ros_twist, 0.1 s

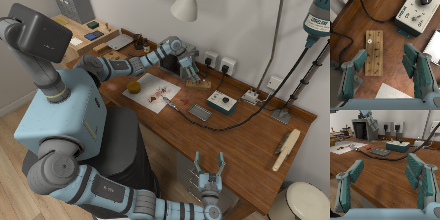R 508 -62 98, 18 98 -7, 98 -18 0, 85. L 535 445 131, 52 -11 -84, -22 -97 -1, 74. Camera 335 -406 846, 0 64 -77, 100 -6 -5

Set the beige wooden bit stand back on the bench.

right_twist: {linear: {x: 0.000, y: 0.000, z: 0.000}, angular: {x: 0.00, y: 0.00, z: 0.00}}
right_gripper: {position: 0.085}
left_twist: {linear: {x: 0.000, y: -0.004, z: 0.003}, angular: {x: 0.00, y: 0.00, z: 0.00}}
left_gripper: {position: 0.074}
